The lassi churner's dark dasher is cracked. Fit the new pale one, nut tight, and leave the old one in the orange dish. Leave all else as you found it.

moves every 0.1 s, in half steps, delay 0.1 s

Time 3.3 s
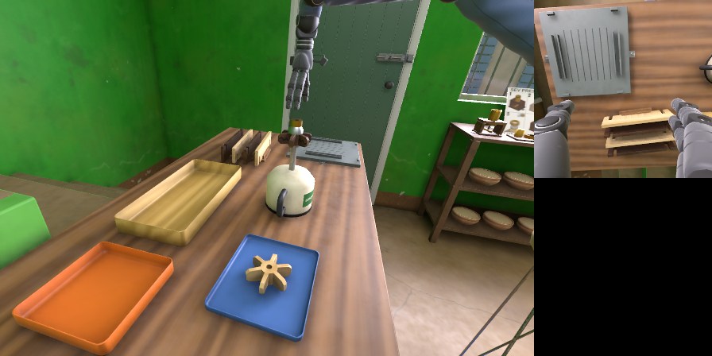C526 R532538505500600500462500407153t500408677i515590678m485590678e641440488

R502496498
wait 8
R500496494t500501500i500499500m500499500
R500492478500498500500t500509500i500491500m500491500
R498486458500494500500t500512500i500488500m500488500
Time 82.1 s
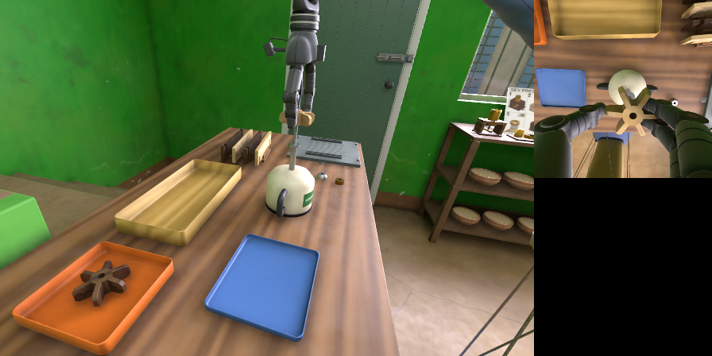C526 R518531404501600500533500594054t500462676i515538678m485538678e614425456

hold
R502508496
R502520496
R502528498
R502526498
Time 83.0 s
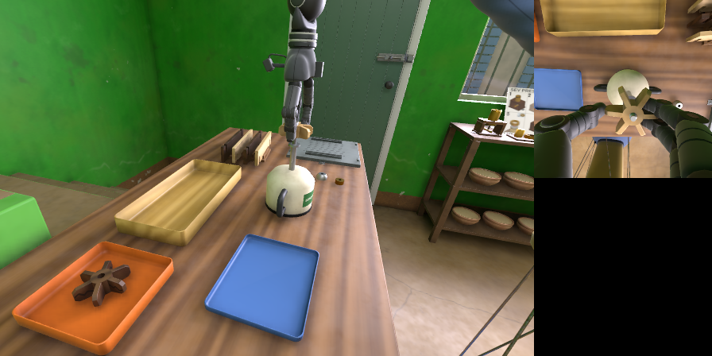C526 R518540404501600500533500594054t500462676i515538678m485538678e611429458

R502518498
R502512498
R502504496
hold
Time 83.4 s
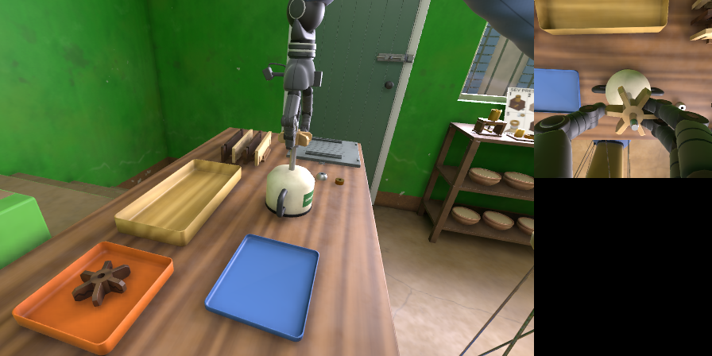C526 R518544404501600500533500594054t500462676i515538678m485538678e610431459

hold
Rt500512498i500491499
Rt500503502i500500502m500499502
Rt500482506i500519505m500519505
Rt500460504i500538504m500539504
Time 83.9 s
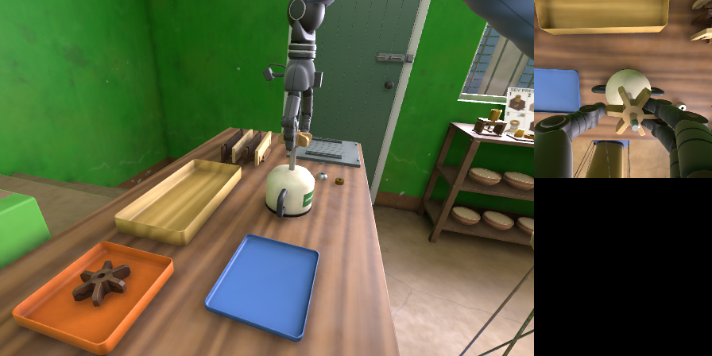C526 R518544404500600500533500594055t500461677i515538678m485538678e610431459

R500500498t500450498i500546498m500545499
Rt500463495i500532496
Rt500483496i500519495m500519495
Rt500493498i500509497
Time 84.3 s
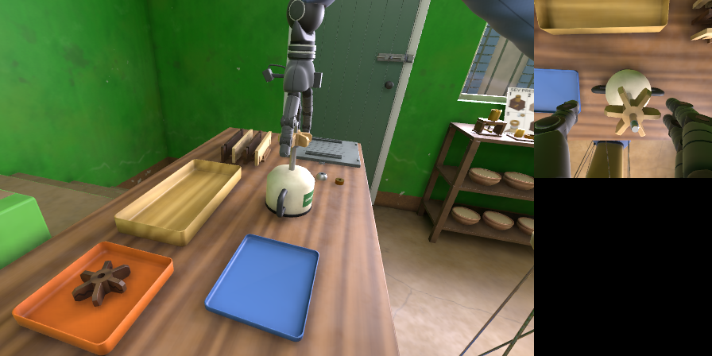C526 R518545404501600500533500594149t500412678i515584680m485583680e610431459

Rm500505498
R502494498t500496498
R502478498t500498499i500501500e506490496
R502456498t500504500i500495500m500496500e512478490
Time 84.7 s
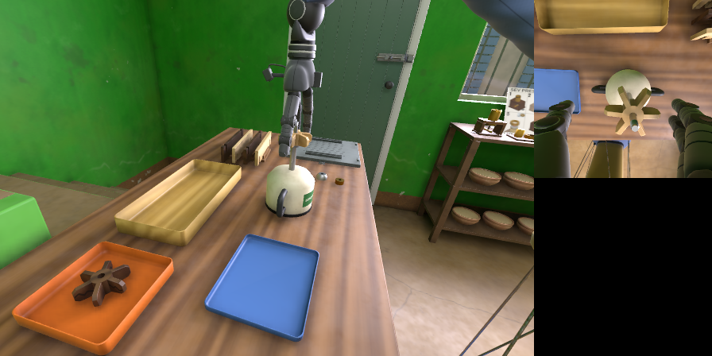C526 R518544404501600500533500594153t500408676i515590678m485590678e610431459

R502426498t500513500i500487500m500488500e520468484
R506410506500502500500m500488500e530462486
R526416536500504500500t500511500i500489500m500489500
R550440568502504500500t500508500i500488500m500489500
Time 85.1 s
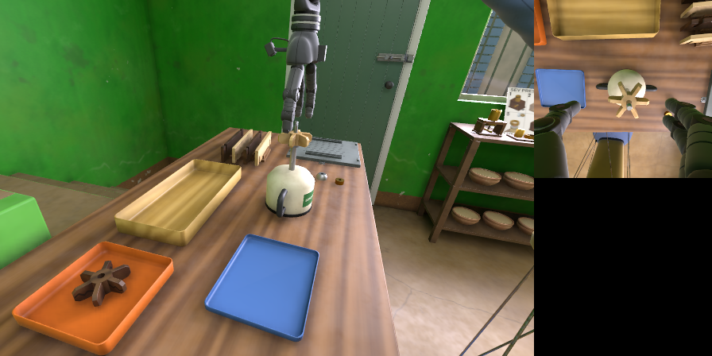C526 R519529406500600500534500594136t500419677i515578678m485578678e615424457

R569468594500506500500t500507500i500488500m500489500
R575488600500506500500t500506500i500488500m500489500
R575500604500506498500t500506500i500488500m500489500e582510564
R573508602502506498500t500507500i500488500m500488500e580514558
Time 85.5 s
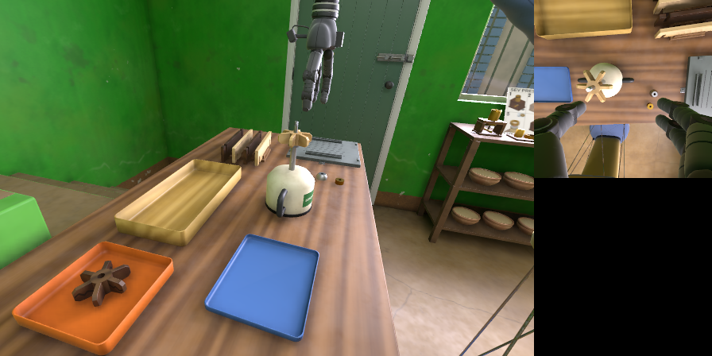C526 R533523425499600499537501593115t500428677i515564678m485566678e632423468

R571524596502508498500t500508500i500488500m500488500e574526560
R569546590502508498500t500509500i500488500m500488500e564538564
R556574578502508498500t500509500i500488495m500488498e546548562
R542596558502506500500t500509500i500488490m500488493e528558556
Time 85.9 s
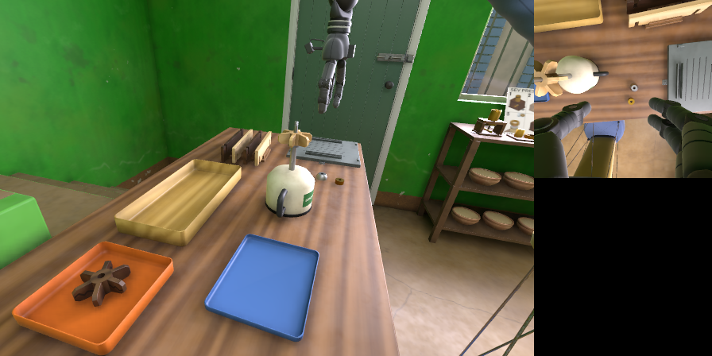C526 R547531446500600499542501591091t500437677i515550678m485552678e648427481

R526614534502506500500t500510500i500487484m500488487e504564548
R516620516502508500500t500510500i500489486m500488484e486564540
R508624504502508500500t500510496i500496492m500490488e474562532
R504624498500506500500t500511490i500497497m500497494e470564528
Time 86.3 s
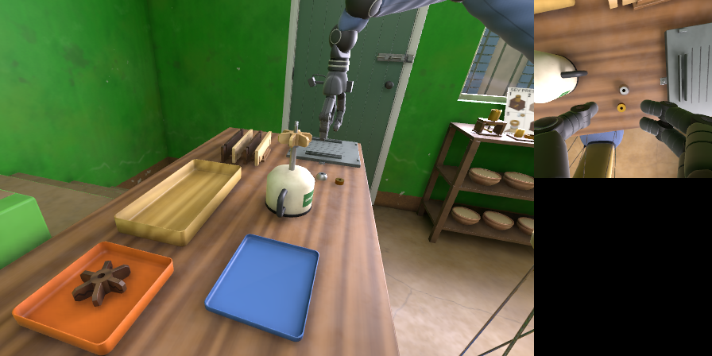C526 R552555453500600500547500588063t500449677i515534662m485535664e650439491

R502614496500504502500t500512485i500497499m500497498e470562524
R502600498500504502500t500513485
R502572498t500509495i500499500e482560526
R500548496t500500504i500497499m500496499e490562528
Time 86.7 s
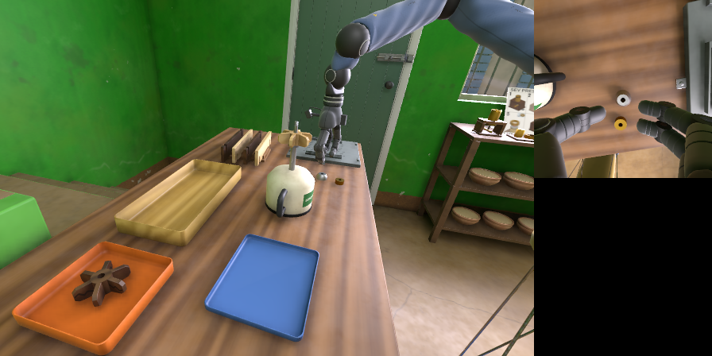C526 R552579453501600500550500587044t500465661i515531660m485531660e644451496

R500522496t500497503i500499500m500499500e496544520
Rt500500496
R502496498t500503494
Rt500504495i500501500
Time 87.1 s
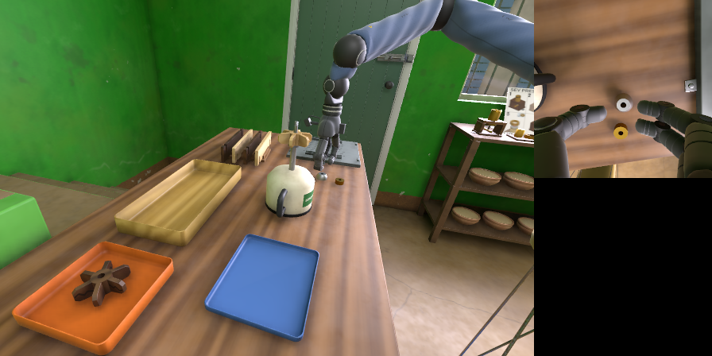C526 R552584453500600500550500587043t500465661i515530660m485530660e642459499

R502500498t500501499i500498499m500498499
R500514498t500502499i500501500m500501500
R500532498t500501500e492538514
R502546498e488560520
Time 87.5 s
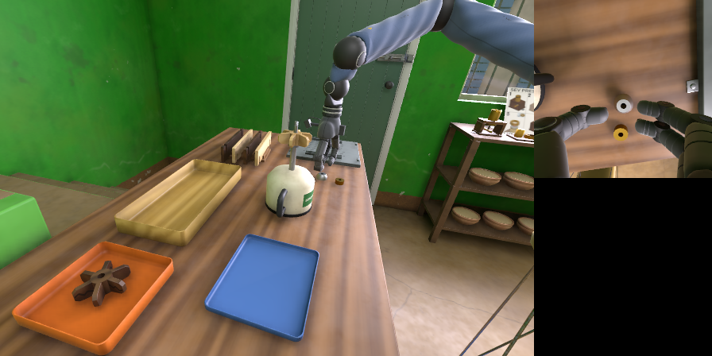C526 R552586453500600500550500587040t500467659i515530660m485529659e642460500

R502550498e490556518
R502542496
R500526496
R502510496
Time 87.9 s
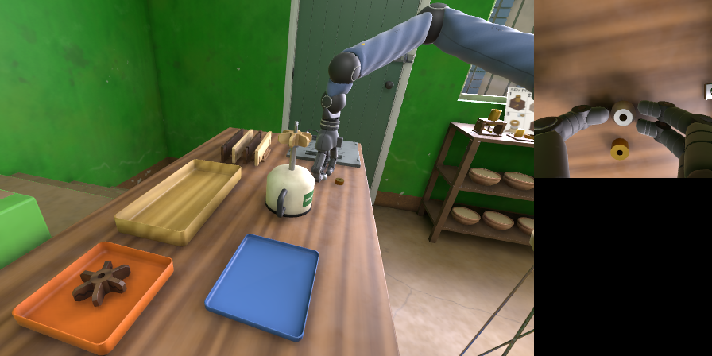C526 R552596453500600500550500587040t500468659i515531660m485531660e640469502

R502504498i500500501
Rm500500501
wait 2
Ri500500502
R502502498t500504500i500497501m500497501
Rt500505500i500496501m500496501
Ri500496501m500496501
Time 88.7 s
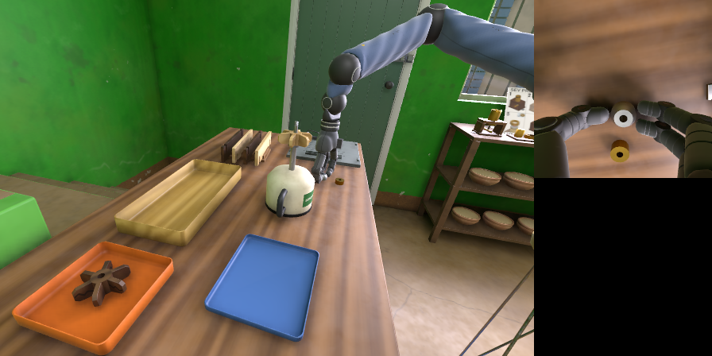C526 R552596453500600500550500587039t500468658i515530659m485530659e639469502

Rt500499501i500496501m500496501
Ri500496501m500496501
Rt500497500i500496500m500495500
Ri500495500m500501500
Rt500501499i500500501m500500501
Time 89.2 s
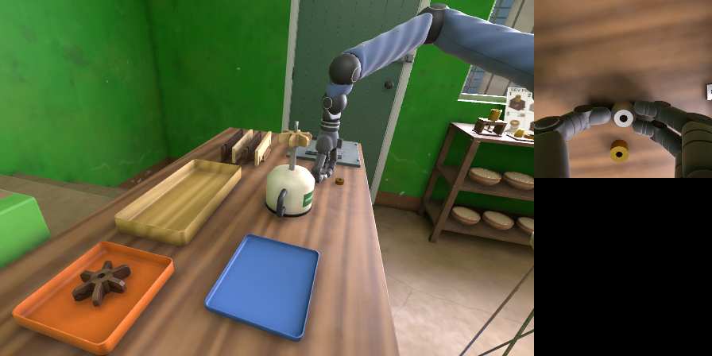C526 R552596453500600500550500587032t500470659i515525660m485525660e639469503

Rt500505499i500499500m500499500
Rt500507498i500498499m500497499
Ri500497499m500496499
Rt500506498i500496499m500495499
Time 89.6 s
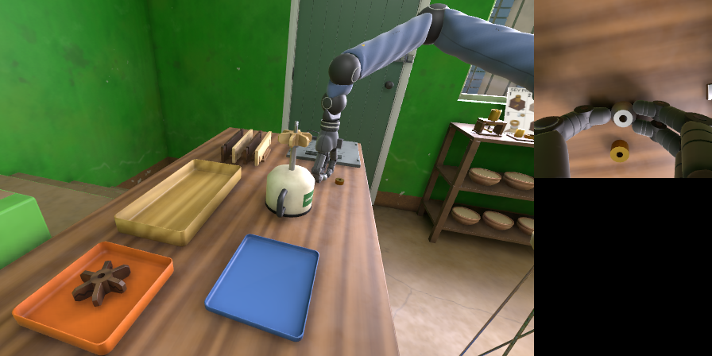C526 R552596453500600500550500587030t500472658i515524659m485525659e639469502

hold
Ri500495499m500495499
hold
R500498498
R500482496
R500462496
R502430498
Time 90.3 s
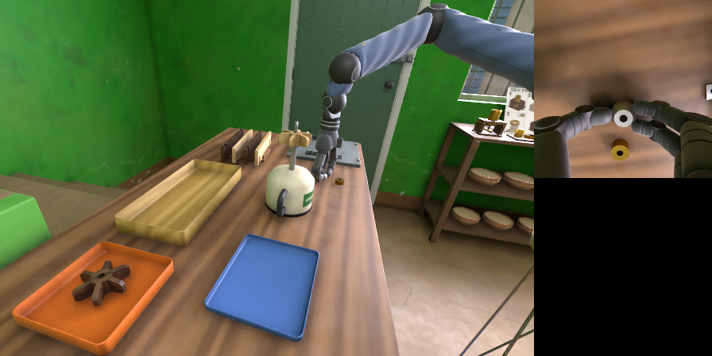C526 R552594453500600500550500587029t500472658i515523660m485524660e640469502

R502404498e524456492
R502384498500498500500e526444486
R500374496500496500500e524442482
R500370498500494498500e524444482
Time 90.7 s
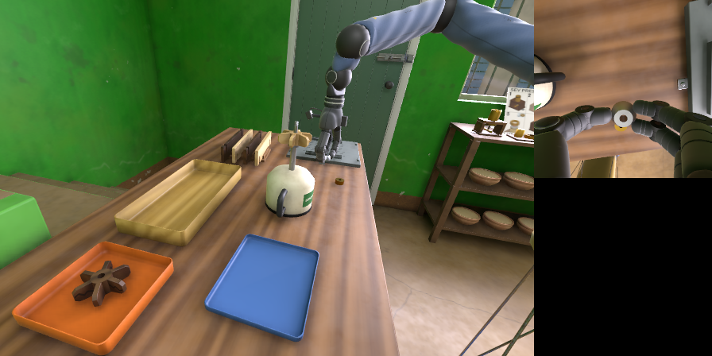C526 R552578453499600500549501587029t500472658i515523660m485524660e645460501

R498370498502492498500e520444478
R494370492502492498500e514442474
R490372484500492498500e506440468
R478378468500492498500e488440460
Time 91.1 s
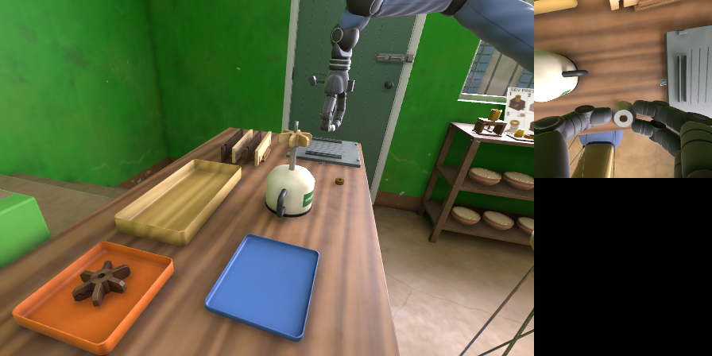C526 R552548452499600500544500590029t500472658i515523660m485524660e650448497

R466390450500492498500e470436446
R450414428500492498500e456412420
R440440414500492498500e447404402
R433462402502492500500e433432410
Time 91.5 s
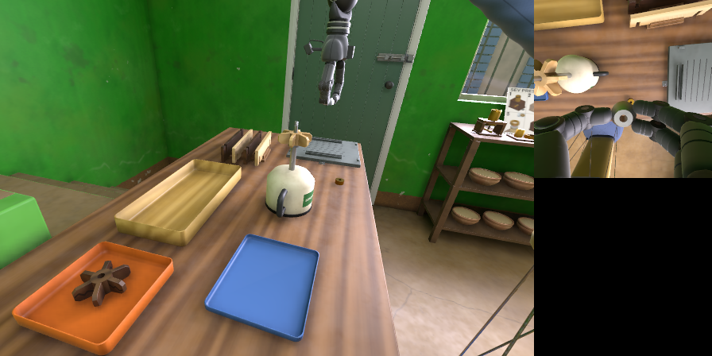C526 R543528441500600499539500592029t500472658i515523660m485524660e646433485

R429482398500494502500e422470430
R427494398500494502500
R427498400500494502500
R435512408
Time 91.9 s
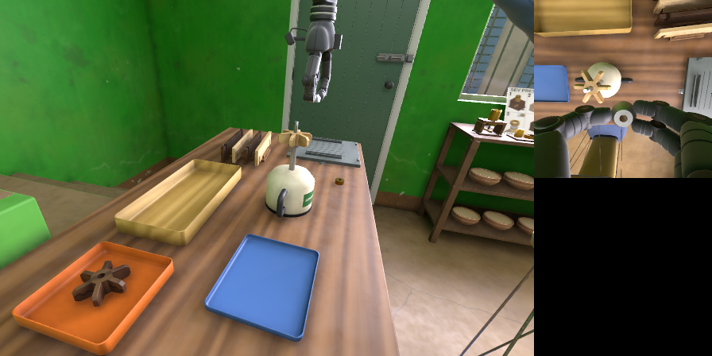C526 R529525421500600501535499594029t500472658i515523660m485524660e630422467

R450528424498496500500
R472538454
R490536482
R500522496
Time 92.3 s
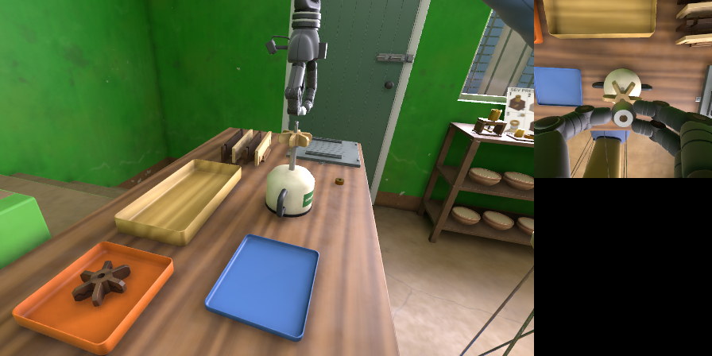C526 R519531408501600500532499595029t500472658i515523660m485524660e616424458

hold
hold
hold
hold
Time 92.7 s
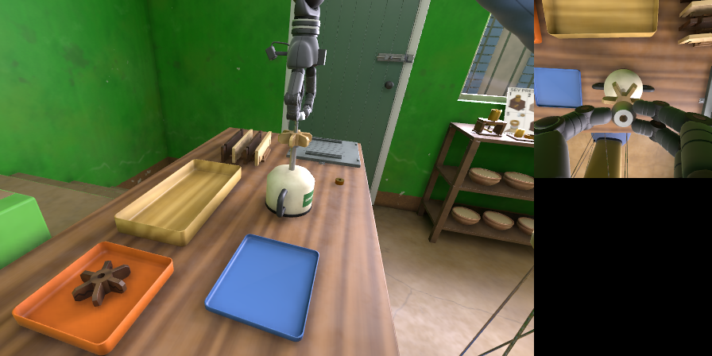C526 R519533408500600500532500595029t500472658i515523660m485524660e615426459

R502500498
R502504498
R500504498
R500504498
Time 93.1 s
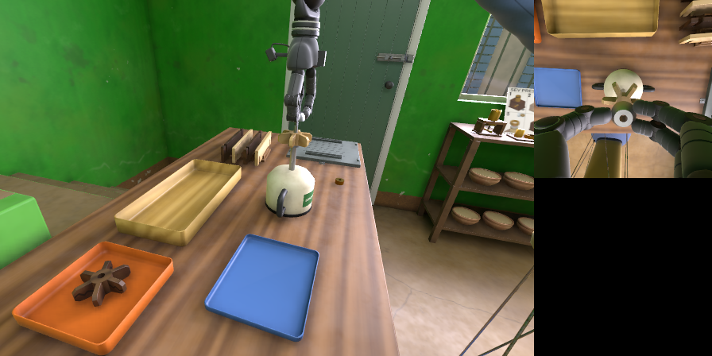C526 R519534408500600500532500595029t500472658i515523660m485524660e615427460

R502504498e498502500
R502504496
R502504496
R500504498
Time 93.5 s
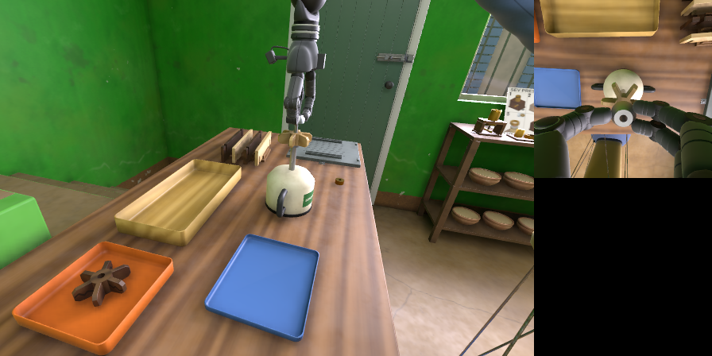C526 R519535408500600500532500595029t500472658i515523660m485524660e615427459

hold
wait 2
R502500496
R502504496
R502508496
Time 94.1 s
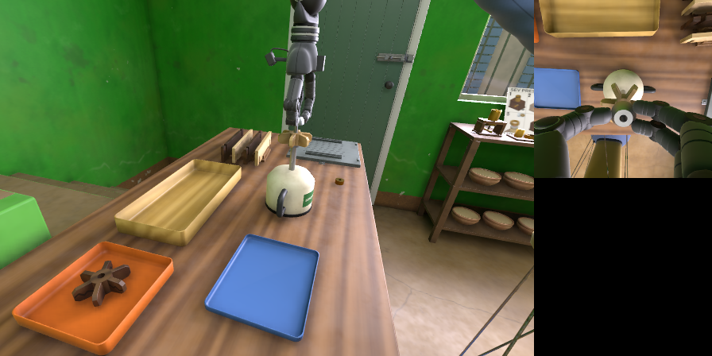C526 R519536408500600500533500595029t500472658i515523660m485524660e614427460

R502508498
R502508498
R502506498
R502508498
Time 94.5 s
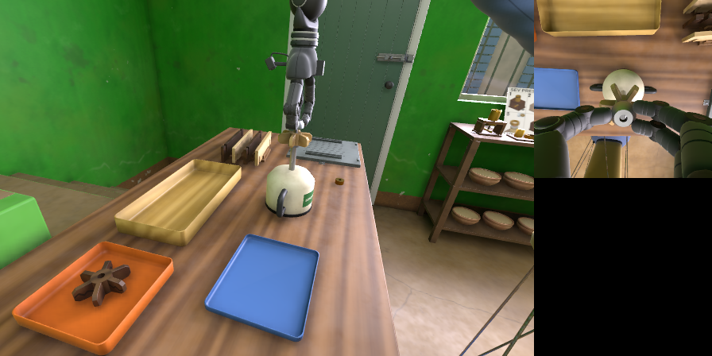C526 R519539408500600500533500595029t500472658i515523660m485524660e614429460

R502508498
R502508498
R502508498
R502508496
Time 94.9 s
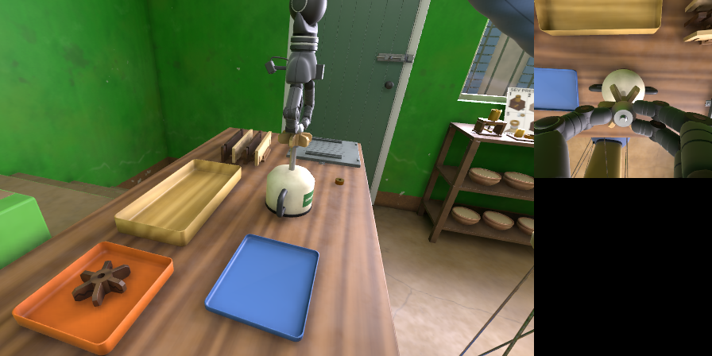C526 R519541408500600500532500595029t500472658i515523660m485524660e613430461

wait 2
R502498498t500504499i500496498
R502496498t500502499i500498499m500498499
Rt500499500i500501500m500501500
Rt500498500i500502500m500502500
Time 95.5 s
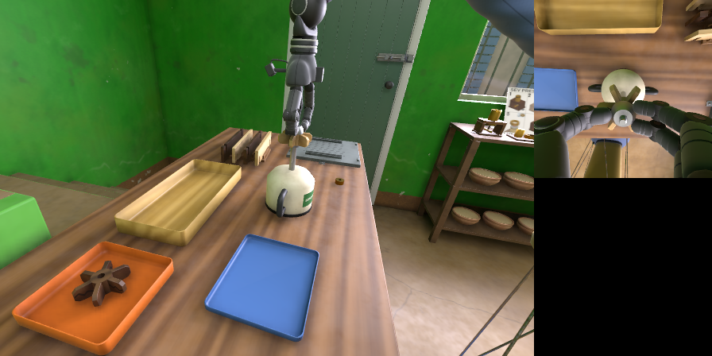C526 R519542408500600500533500595030t500471658i515523660m485524660e613430461

Rt500497500i500504500m500504500
Ri500503500m500503500
hold
R500490496t500501500i500502500m500502500
R500472496t500501500
